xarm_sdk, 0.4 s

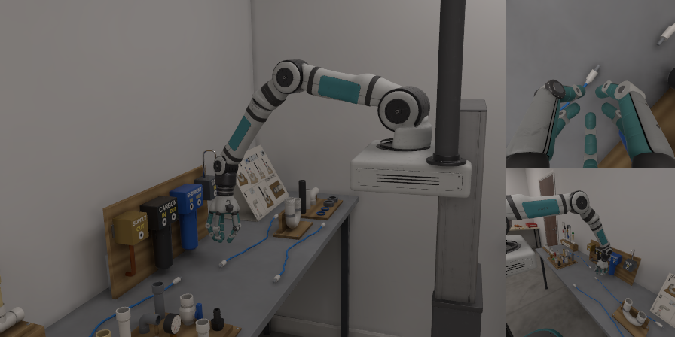R 667 -57 93, 0 18 -98, 95 -31 -5, 36, tips 0 -26 147, 24 -8 146, 15 21 146, -15 21 146, -24 -8 146. Base. Camera -102 1436 711, 39 -90 -22, -92 -39 -4
arm.set_servo_cartesian([667.3, -56.9, 92.9, -176.9, -9.6, 71.6])
arm.set_gripper_position(196)
arm.move_thumb(0.0, -26.5, 146.9)
arm.move_index(24.3, -7.8, 146.3)
arm.move_middle(15.4, 20.9, 146.5)
arm.move_ring(-15.4, 21.2, 146.4)
arm.move_little(-24.2, -7.8, 146.2)
base.move(0.0, 0.0, 0.0)

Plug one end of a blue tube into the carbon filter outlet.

arm.set_servo_cartesian([662.0, -39.7, 51.2, -176.8, -9.6, 72.1])
arm.set_gripper_position(197)
arm.move_thumb(0.0, -26.7, 146.7)
arm.move_index(24.6, -8.0, 146.4)
arm.move_middle(15.8, 21.3, 146.7)
arm.move_ring(-15.9, 21.5, 146.7)
arm.move_little(-24.5, -8.0, 146.4)
